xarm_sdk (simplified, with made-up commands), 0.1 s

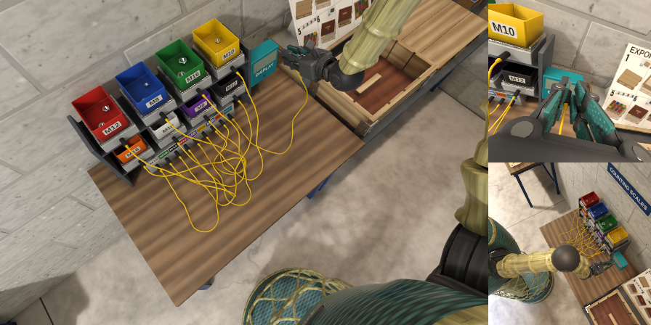R 677 -539 300, 88 -15 -44, -17 -99 0, 13. Camera 306 33 984, 29 -28 -92, -72 -70 -2
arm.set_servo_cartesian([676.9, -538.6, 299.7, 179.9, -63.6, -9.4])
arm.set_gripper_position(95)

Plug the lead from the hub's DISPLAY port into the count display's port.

arm.set_servo_cartesian([682.8, -537.5, 261.2, 179.9, -63.6, -8.5])
arm.set_gripper_position(0)
